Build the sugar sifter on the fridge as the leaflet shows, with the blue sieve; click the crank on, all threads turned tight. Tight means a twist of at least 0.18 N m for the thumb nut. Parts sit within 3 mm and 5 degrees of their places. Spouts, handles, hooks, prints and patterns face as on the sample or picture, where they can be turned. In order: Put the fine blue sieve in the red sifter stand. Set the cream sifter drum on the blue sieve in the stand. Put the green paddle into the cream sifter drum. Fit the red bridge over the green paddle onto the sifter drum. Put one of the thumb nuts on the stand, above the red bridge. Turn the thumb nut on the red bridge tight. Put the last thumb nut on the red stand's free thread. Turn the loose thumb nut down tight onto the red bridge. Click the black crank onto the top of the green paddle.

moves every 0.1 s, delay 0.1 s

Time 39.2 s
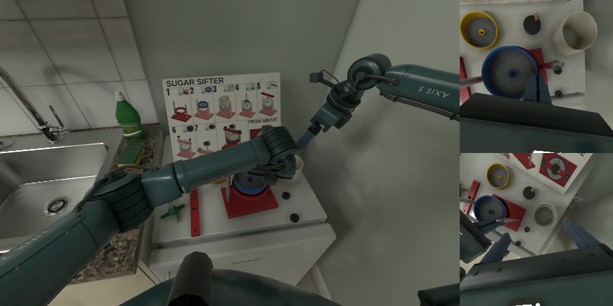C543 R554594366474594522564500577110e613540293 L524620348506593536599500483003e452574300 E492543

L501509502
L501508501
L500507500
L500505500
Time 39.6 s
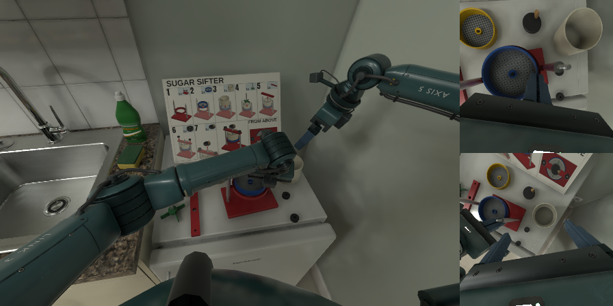C543 R554594366474594522564500577110e613540293 L524624348506593536599500483003e452575299 E492543

hold
hold
L500501500499500500516
hold
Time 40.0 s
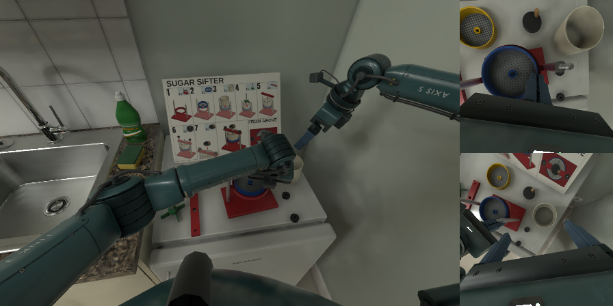C543 R554594366474594522564500577110e613540294 L524624348506593536599500483007e452576299 E492543

hold
hold
hold
hold
R498506500500501500460 L500496500
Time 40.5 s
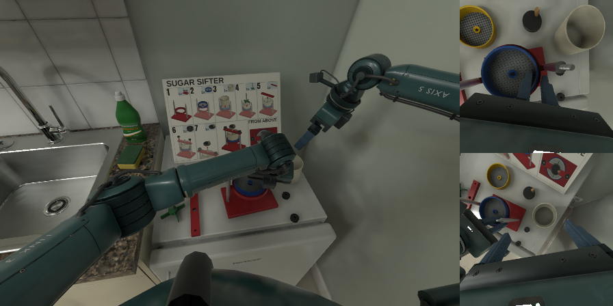C543 R554594366474594522564500577110e613540293 L524624348506593536599500483019e452576299 E492543

R496513500500502500460 L499491499
R494524500500503500460 L495483496
R491534501500505500460 L490476492500499501517
R489541501500506501460 L484471485
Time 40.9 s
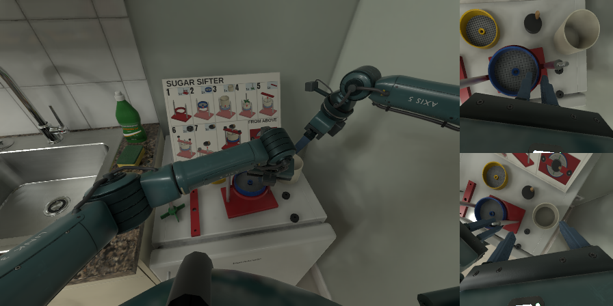C543 R551604366475594523567500574081e612543295 L522617346506593536599501483022e449574300 E492543

R489542501500505501460 L478468480499500500500
R490537501500504500460 L472469477498500500500
R492528502500503500465 L468471477e468491504
R495518502500502500500 L463479480498500501500e462488503
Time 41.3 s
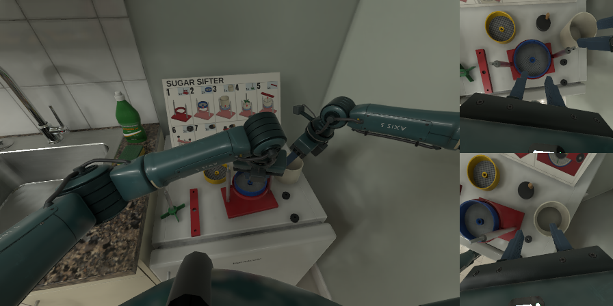C543 R547620366476594524572500570045e608548299 L511603337506594535599500484036e437571302 E492543

R498510501 L458487484e457487500
R499504501 L453494488498499500500e452487496
L449499490498499500500e450492490
L449502493497500500500e452499484
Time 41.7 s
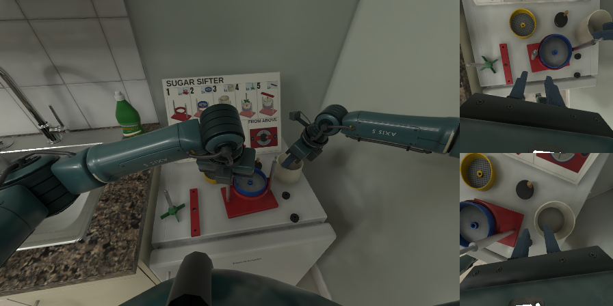C543 R546623367476594525572500569028e607549300 L493599332505594534599500484036e422566302 E492543

L450504496
L452507502498500501500
L455511508
L460513513499499500500
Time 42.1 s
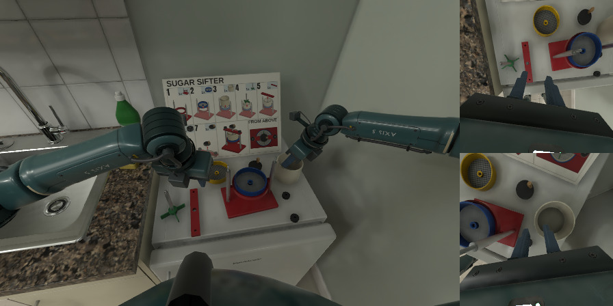C543 R546623367476594525572500569028e607549300 L469603332505595531599500484036e398567291 E492543

L465513515499499500500
L474510512
L484507508499500500500
R500500500 L492504503
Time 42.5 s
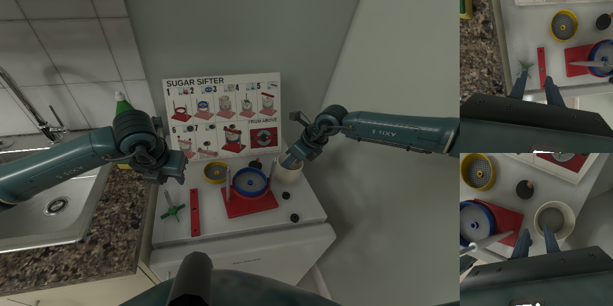C543 R546623367476594525572500569028e607549300 L458607337505595529599500485036e390567285 E492543

L498501501
hold
hold
R500506498
R500512496501500500500
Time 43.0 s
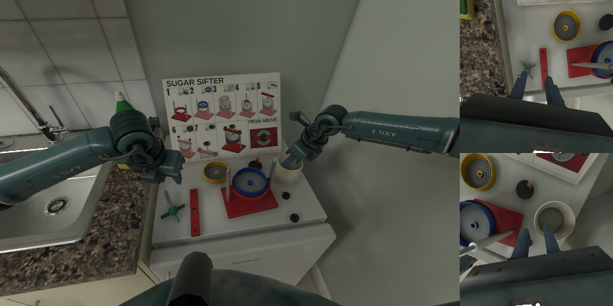C543 R546623367476594525572500569028e607550300 L457607338505596529599500485036e390567285 E492543

R499516497
R498517500
R497517502
R496515504
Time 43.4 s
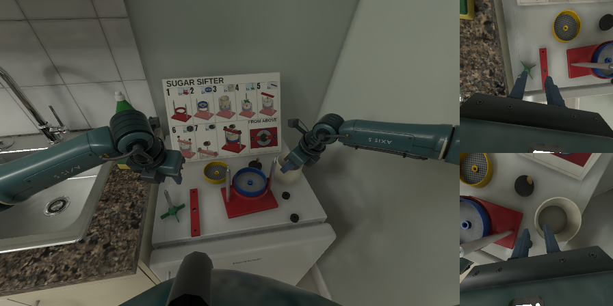C543 R545630366476594525572500569028e606553300 L457607338505596529599500485036e390567285 E492543

R496513504e493503506
R497510503500500500472e495502504
R498506502e497502502
R499504501e498500502
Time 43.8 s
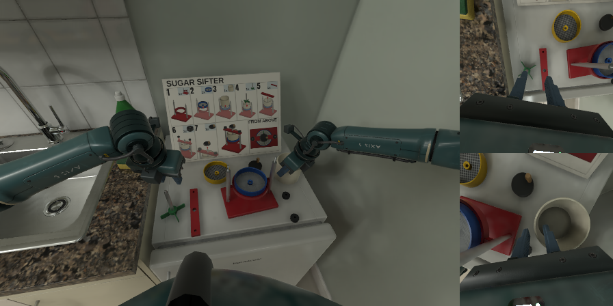C543 R544635367476594525572500569020e604554302 L457607338505596529599500485036e390567285 E492543

hold
hold
hold
hold
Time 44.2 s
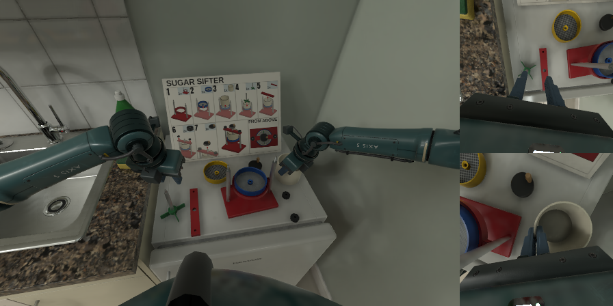C543 R544636368476594525572500569004e603554303 L457607338505596529599500485036e390567285 E492543

hold
R500496500
R500490499
R498480498
R496470497
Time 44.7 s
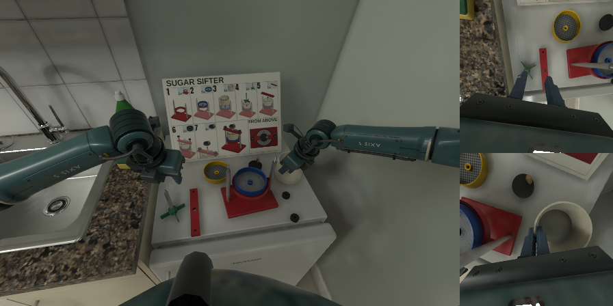C543 R544631367476594525572500569004e604552302 L457607338505596529599500485036e390567285 E492543

R493459495500499500500
R491453492
R490450491500498500500
R489449491
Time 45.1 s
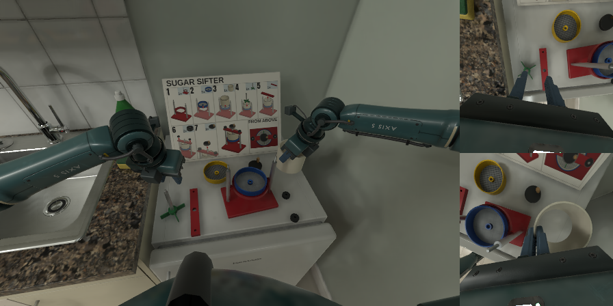C543 R540611364476594525571500570004e607545300 L457607338505596529599500485036e390567285 E492543

R488449491500498500500
R487450491500498500500e498479501
R485454489499498500500
R481460485
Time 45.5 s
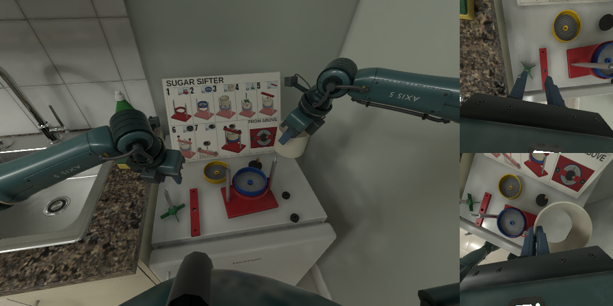C543 R534589360475594524569500572004e607537300 L457607338505596529599500485036e390567285 E492543

R474473480500498500500
R467484476
R462493472500498500500
R460501471
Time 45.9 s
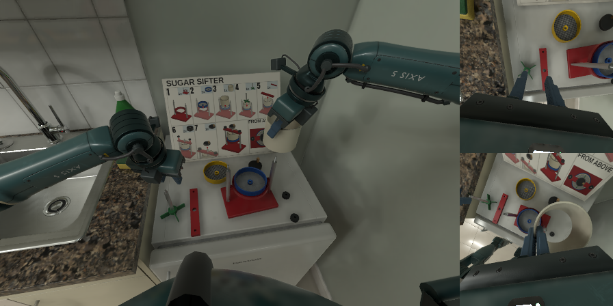C543 R520581350474594524568500574004e602533304 L457607338505596529599500485036e390567285 E492543

R464510475500499500500
R472518480500498500500e483499512
R483530487
R492539494500499500500
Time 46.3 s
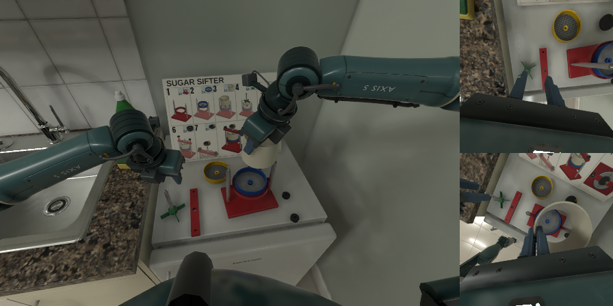C543 R508589342474594523566499575004e595533310 L457607338505596529599500485036e390567285 E492543

R497540498
R499534500500499500500
R500523500
R501512500
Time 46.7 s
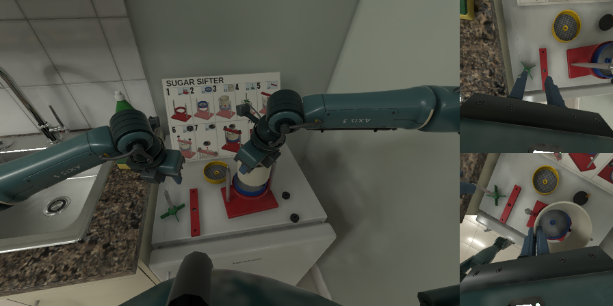C543 R507603341474594523565500576004e593539311 L457607338505596529599500485036e390567285 E492543

R501504500
R500501501
hold
hold
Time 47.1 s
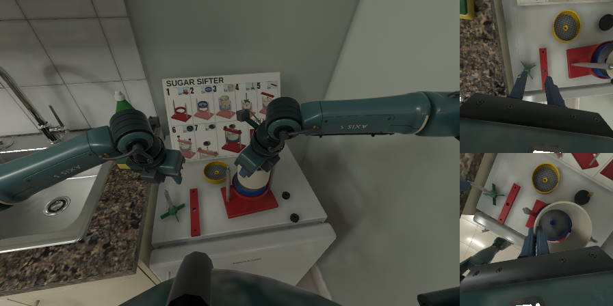C543 R507605341474594523565500576004e593541311 L457607338505596529599500485036e390567285 E492543

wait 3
R499502501
R498505502500500501500
R497508503
R498510503
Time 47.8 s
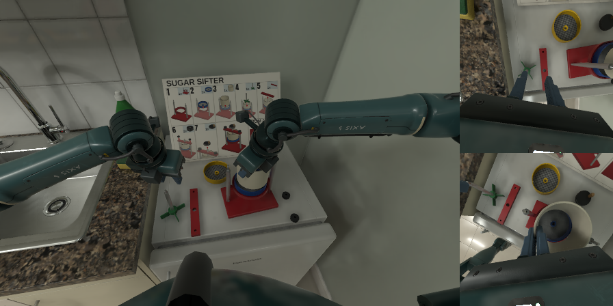C543 R506607342473594523565500576004e593542312 L457607338505596529599500485036e390567285 E492543

R498510502
R499510501
R500510500
R501510500
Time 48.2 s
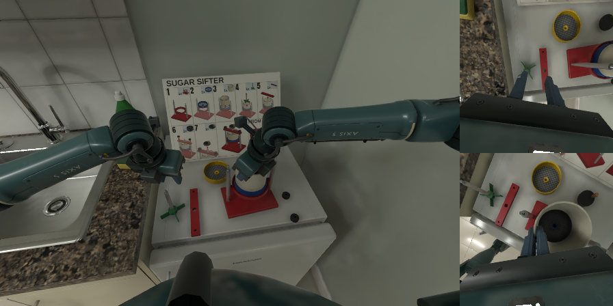C543 R505611342473594523565500576004e592545312 L457607338505596529599500485036e390567285 E492543

R500507500
R500505500
hold
hold
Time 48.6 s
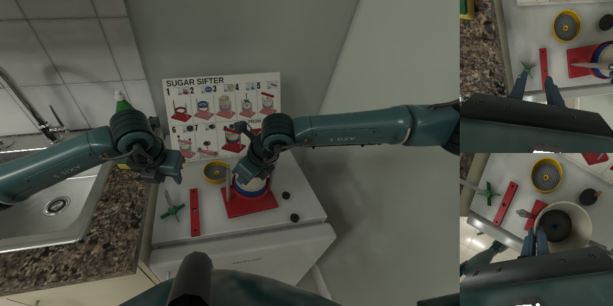C543 R505614342473594523565500576004e592546312 L457607338505596529599500485036e390567285 E492543

hold
R500500500500500501517
hold
R500500500500500500500
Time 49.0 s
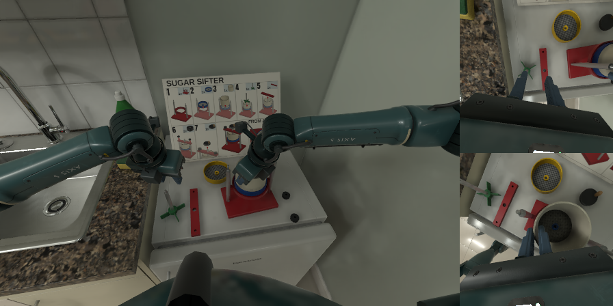C543 R506614342472593523565501576019e592546312 L457607338505596529599500485036e390567285 E492543

hold
hold
hold
R500496500 L497500497
R500491499 L493501494
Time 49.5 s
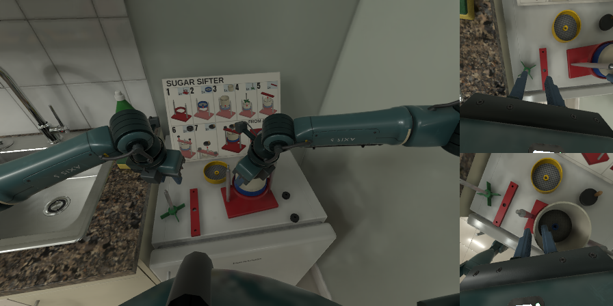C543 R505613342473593523565501576021e592546312 L456607337505596529599500485036e390567285 E492543

R500481499499501499500e501488500 L489503491e495500494
R502473499498502499519e500483500 L488505489e488500488
R506469501497504499500 L488507490e489501487
R513470502496506498500 L490507493
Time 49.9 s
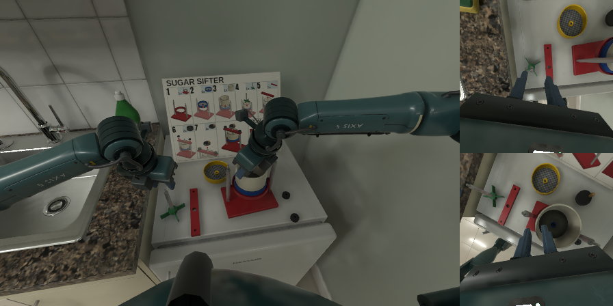C543 R506604342474594522567501574026e592542312 L452609333505596529599500485036e386567281 E492543

R524477504495507497500 L495507497
R536486506494508496500 L499506500
R545494508494509496500
R549499508494509496500
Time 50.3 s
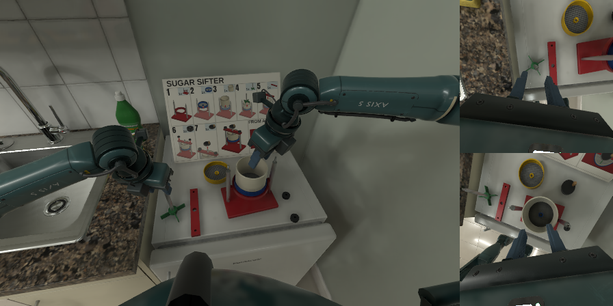C543 R521596345481597516576504565040e600537306 L450612332505596529599500485036e384568278 E492543

R550502508494509496500
R550504509494509496500 L499500501
R546511508494509496500
R541520507495509495500e510502489
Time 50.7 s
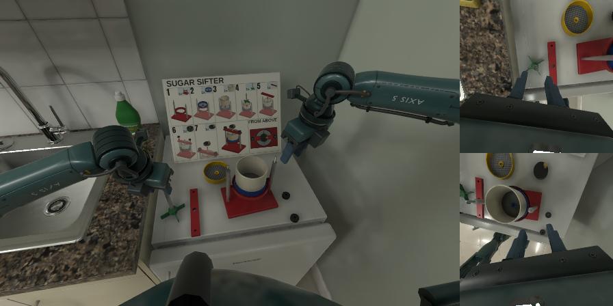C543 R543598348489599509585505553040e609539298 L450612333505596529599500485036e384568278 E492543

R536529506495509495500
R531534506495509495500
R528536505496508495500
R524534504497507496500
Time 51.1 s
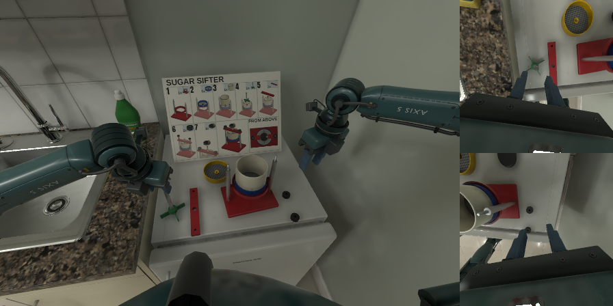C543 R556609350496600503591503542040e611540296 L450611333505595529599500485036e384568279 E492543

R517525503498505497500
R511515502498503498500
R505506501499502499500
hold
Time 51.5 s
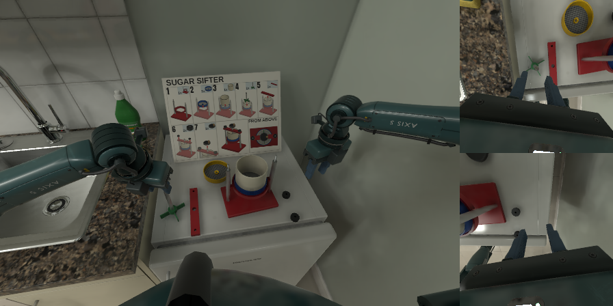C543 R563619351500600499593500536040e611543296 L450611333505596529599500485036e384568279 E492543

hold
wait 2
Re500496499 L501506502
L501514504
L501520506
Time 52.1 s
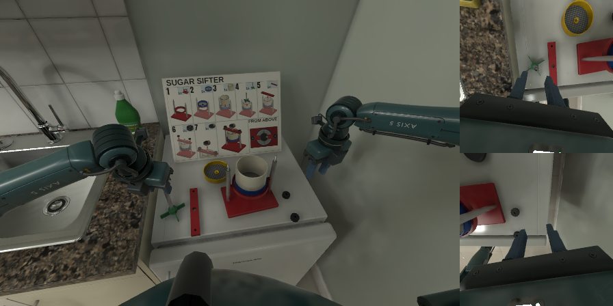C543 R563620351500600500593500536040e611544297 L450614333505596529599500485036e384570278 E492543

L500522507500501500500
L501519507
L501517506
L501514505
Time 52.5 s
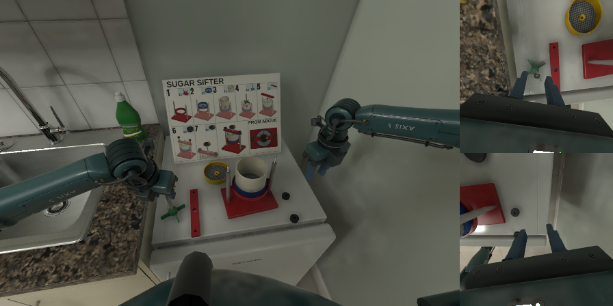C543 R563621351500600500593500536040e611544297 L451623336505596529599500484036e386573278 E492543

L501511503500500500471
L500507502
L500504501
hold
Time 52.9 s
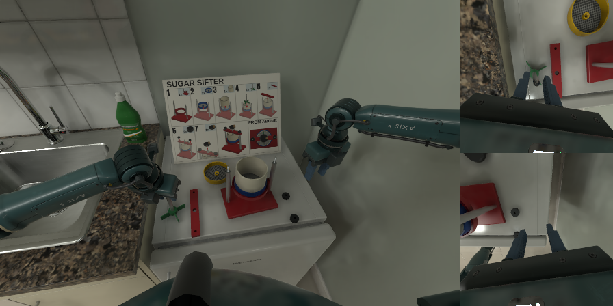C543 R563620351500600500593500536040e611544297 L451627337505596529599500484019e387575278 E492543

hold
hold
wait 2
L500496500
L500491500
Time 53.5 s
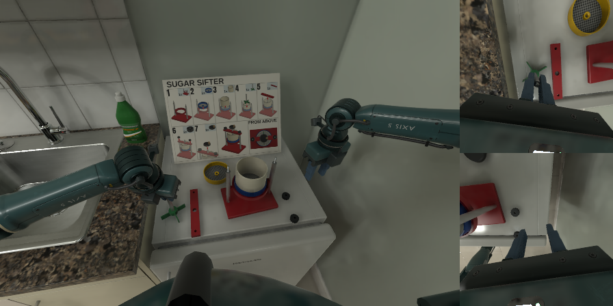C543 R563620351500600500593500536040e611544297 L451628337505596529599500484010e387575278 E492543

L503482501
L507474501500502500500
L513465503500504500500
L517459504500504501500
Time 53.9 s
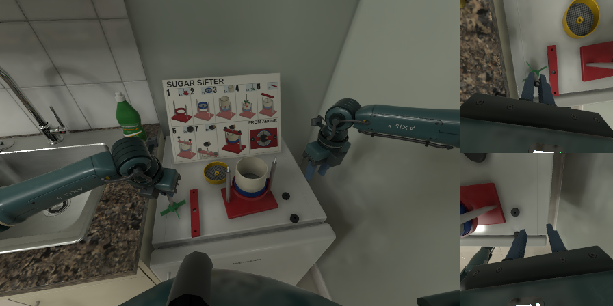C543 R563620351500600500593500536040e611544297 L453618338506596529598500482010e388571282 E492543

L520456504500505501500
L522455504500506500500
L523455505500506500500
L523455505500506500500
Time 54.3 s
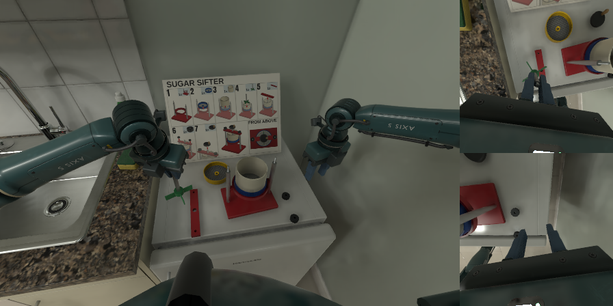C543 R563620351500600500593500536040e610544297 L462599340507596528597500474010e395563291 E492543

L524455505500506500500
L524456505500506500500
L527462506500506500500
L531471507500505500500
